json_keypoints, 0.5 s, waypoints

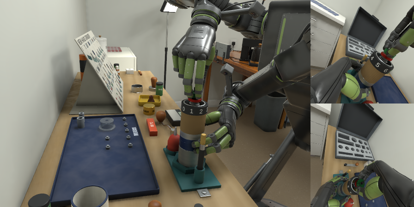R 520 24 196, 0 -1 -100, 84 55 0, 19, tips 15 30 124, 24 63 125, 6 66 125, -10 42 56, -22 42 51. L 519 24 75, 90 -23 -37, -25 -97 0, 47, tips 15 -16 124, 24 -78 126, 6 -78 125, -10 -43 56, -22 -42 50. Base. Camera 859 405 350, -49 -80 -35, -86 51 3
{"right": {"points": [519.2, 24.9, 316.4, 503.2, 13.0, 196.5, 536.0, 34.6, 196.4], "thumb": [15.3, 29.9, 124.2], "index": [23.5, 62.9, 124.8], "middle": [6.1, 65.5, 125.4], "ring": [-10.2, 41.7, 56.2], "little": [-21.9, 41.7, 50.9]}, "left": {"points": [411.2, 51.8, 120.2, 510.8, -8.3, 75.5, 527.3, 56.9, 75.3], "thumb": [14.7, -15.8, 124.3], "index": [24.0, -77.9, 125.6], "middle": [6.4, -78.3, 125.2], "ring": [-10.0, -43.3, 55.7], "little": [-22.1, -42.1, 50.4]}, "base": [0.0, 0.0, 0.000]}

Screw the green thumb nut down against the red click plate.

{"right": {"points": [520.7, 24.9, 316.4, 510.4, 30.1, 196.3, 532.5, 19.5, 196.4], "thumb": [16.6, 44.0, 119.7], "index": [22.5, 58.1, 123.8], "middle": [6.2, 57.1, 122.0], "ring": [-10.5, 41.9, 56.1], "little": [-21.6, 41.7, 50.6]}, "left": {"points": [411.1, 52.9, 120.8, 512.2, -0.4, 75.6, 525.2, 51.2, 75.1], "thumb": [17.3, -46.9, 116.3], "index": [22.2, -61.7, 122.6], "middle": [5.5, -62.0, 121.7], "ring": [-10.3, -42.8, 55.3], "little": [-21.6, -41.6, 50.8]}, "base": [0.0, 0.3, 0.000]}
